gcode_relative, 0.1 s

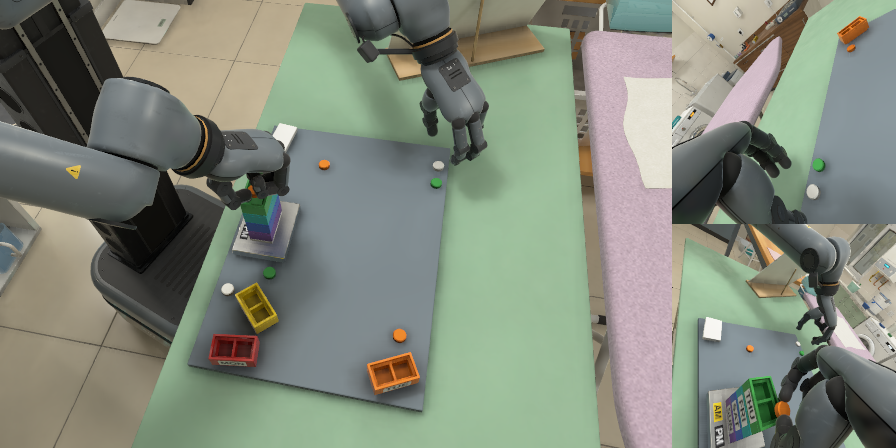R 490 -114 133, 2 -4 -100, 42 91 -2, 5, tips 17 30 107, 25 59 109, 6 44 68, -13 41 60. L 647 156 66, 4 8 -100, -91 41 0, 49, tips 17 -14 124, 26 -79 125, 6 -80 125, -13 -40 66. Base. Camera 800 -404 674, -30 46 -83, 86 52 -2

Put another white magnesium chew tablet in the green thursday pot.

T1 G91 G1 X0.0 Y0.0 Z0.0 A0.0 B0.0 C0.0 S1.5
T2 G91 G1 X0.0 Y0.0 Z0.0 A0.0 B0.0 C0.0 S50.8
T2 M100 (thumb) 0.1 3.3 1.0
T2 M100 (index) 1.3 -4.0 1.0
T2 M100 (middle) 0.0 4.7 -2.0
